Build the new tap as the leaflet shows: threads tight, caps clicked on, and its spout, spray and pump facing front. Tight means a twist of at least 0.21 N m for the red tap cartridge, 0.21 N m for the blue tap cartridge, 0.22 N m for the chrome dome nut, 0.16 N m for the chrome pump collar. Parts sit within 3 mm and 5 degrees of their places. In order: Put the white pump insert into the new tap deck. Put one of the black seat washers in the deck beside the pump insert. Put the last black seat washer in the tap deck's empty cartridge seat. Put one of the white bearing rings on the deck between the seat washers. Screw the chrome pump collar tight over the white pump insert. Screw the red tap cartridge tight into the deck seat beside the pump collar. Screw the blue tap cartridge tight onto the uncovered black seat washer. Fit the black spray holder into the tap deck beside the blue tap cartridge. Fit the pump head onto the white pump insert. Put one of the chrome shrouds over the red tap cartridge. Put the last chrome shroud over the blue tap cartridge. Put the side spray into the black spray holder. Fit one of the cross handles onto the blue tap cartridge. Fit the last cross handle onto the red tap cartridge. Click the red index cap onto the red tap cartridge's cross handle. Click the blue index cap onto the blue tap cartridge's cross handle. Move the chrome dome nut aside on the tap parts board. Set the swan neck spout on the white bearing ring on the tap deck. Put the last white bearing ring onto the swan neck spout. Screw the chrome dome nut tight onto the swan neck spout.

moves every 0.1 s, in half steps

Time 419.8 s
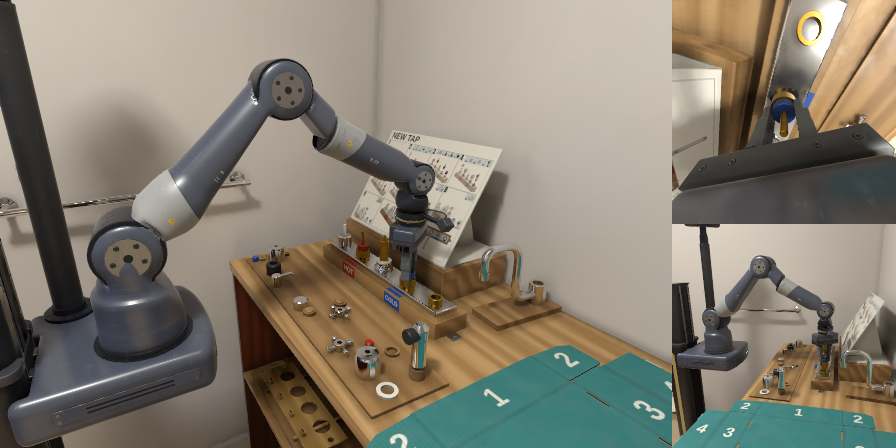C519 R541610468500600501456501410030e476505438

R498498498500572500500
R498498498500604500500
R498498498500614500500
R498498498500614500500
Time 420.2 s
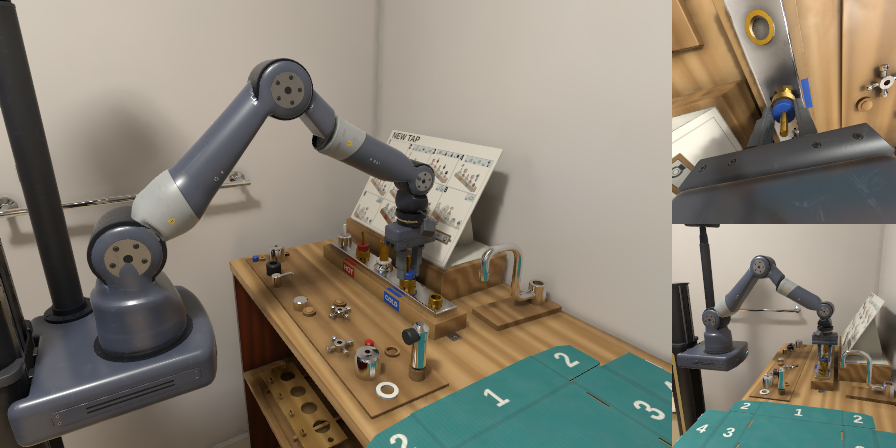C519 R541610468501600500409501458030e476505438

R498498498500612500500
R498498500500614502500
R498498500500614502500
R498498500500616500500
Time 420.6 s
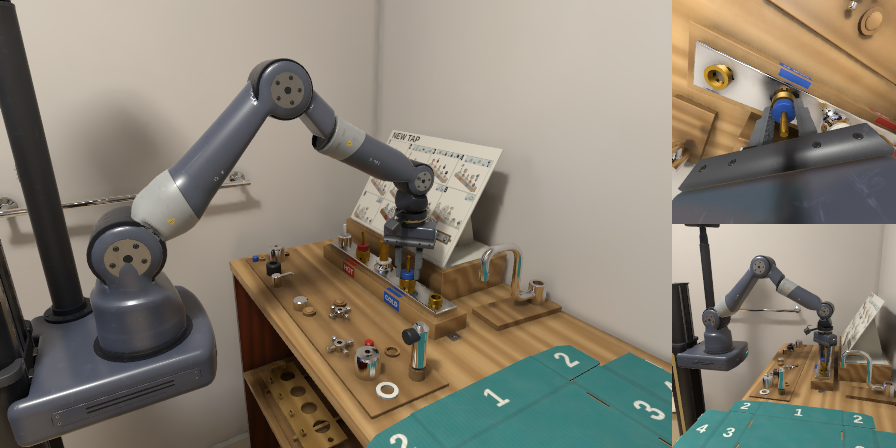C519 R541610468501600500405501531030e476505439

R498498498500614500500
R498498498502612500500
R498498498502614500500
R500498498500616500500
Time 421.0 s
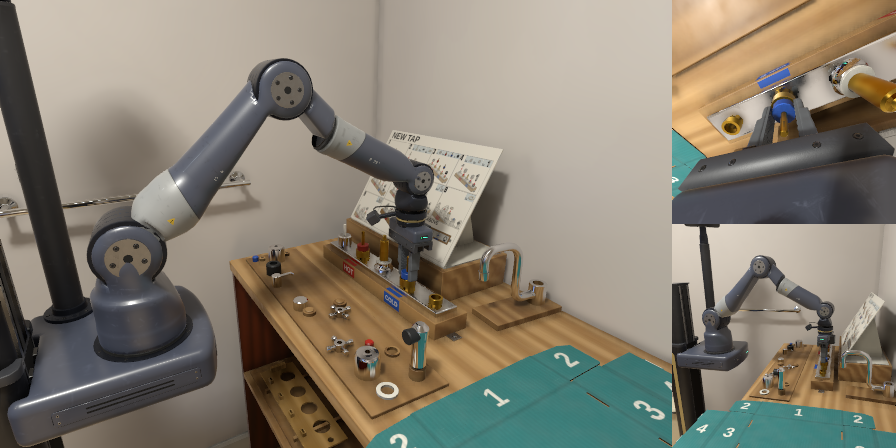C519 R541610468501600500472500596030e476505439

R500498498500614500500
R500498498502612500500
R500498498502614500500
R500498498502614500500
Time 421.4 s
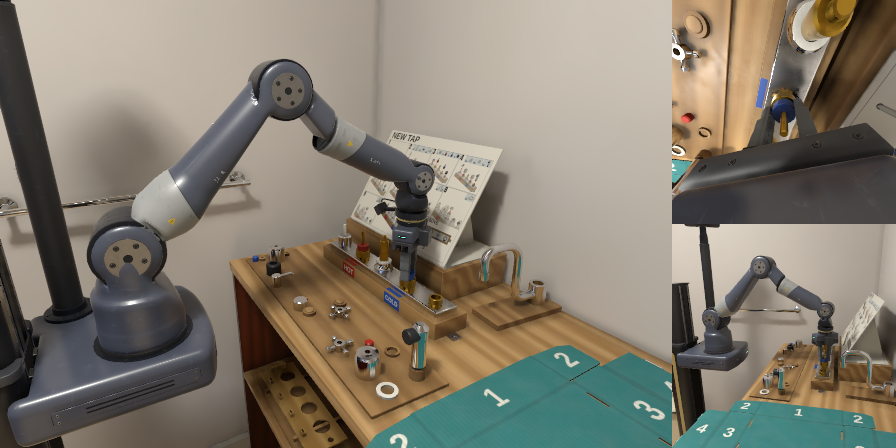C519 R541610468500600500555500584030e476505439

R500498498500614500500
R498498498500614500500
R498498498500614498500
R498498496500604500500
